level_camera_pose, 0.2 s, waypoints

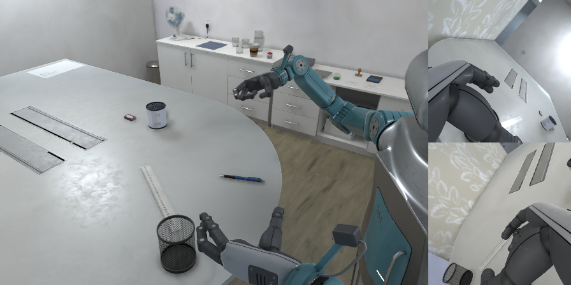R 102 400 924, -29 19 -94, -92 23 33, 34, tips 16 13 113, 16 79 111, 6 44 74. L 39 373 392, -4 12 99, 99 -10 5, 96, tips 15 12 123, 21 -106 124, 4 -106 125. Camera 642, -1 51 86, 100 1 0
R525600481471519406408523533034t500500500i500500500m500500500 L510593348496512599599490505096t500500500i500500500m500500500

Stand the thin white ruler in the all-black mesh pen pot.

R517606479481529406405518524032t500501496i500499497m500499500
